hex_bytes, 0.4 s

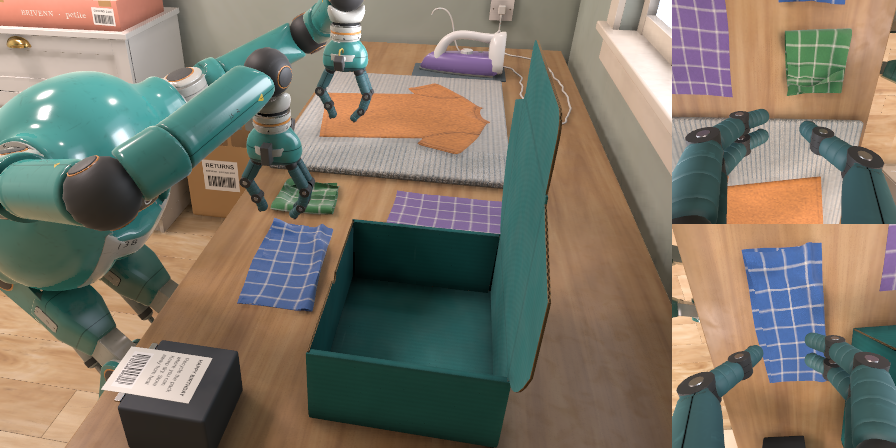R -99 502 874, 1 100 5, 97 0 -22, 42, tips 0 -30 145, 12 29 146, -12 29 146. L 15 445 1163, -2 100 -6, -97 0 23, 31, tips 0 25 146, 12 -23 146, -12 -23 147. Base. Camera 1382, 0 53 85, 100 0 0

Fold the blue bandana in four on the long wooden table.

A938099797E87A37FDAA0800800800800800800800800800800800800800800800C25800800800800800800800800800800800800
